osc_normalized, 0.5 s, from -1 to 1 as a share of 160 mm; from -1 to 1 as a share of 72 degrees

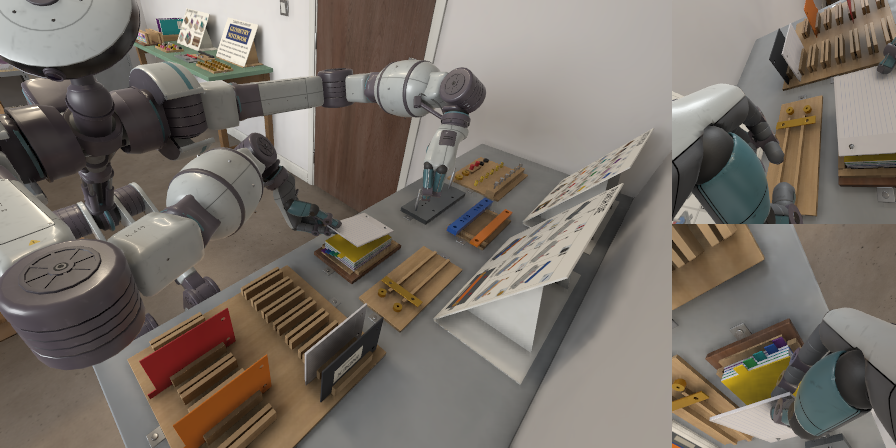R 566 301 87, 88 45 -19, -26 10 -96, 0, tips 22 50 153, 28 67 155, 9 56 79. L 713 488 161, 0 0 -100, -38 93 0, 12, tips 24 -35 133, 26 -81 135, 8 -54 93. Base. Camera 948 -196 584, -47 63 -62, 77 64 6

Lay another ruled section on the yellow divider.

[0.000, -0.001, -0.074, -0.001, 0.000, 0.007, 1.00, 0.000, 0.000, 0.000, 0.000, 0.000, 0.000, 0.000, 0.000, 0.000, 0.000, 0.000, 0.000, 0.000, 0.000, 0.000, 0.80, 0.000, 0.000, 0.000, 0.000, 0.000, 0.000, 0.000, 0.000, 0.000, 0.000, 0.000, 0.000]
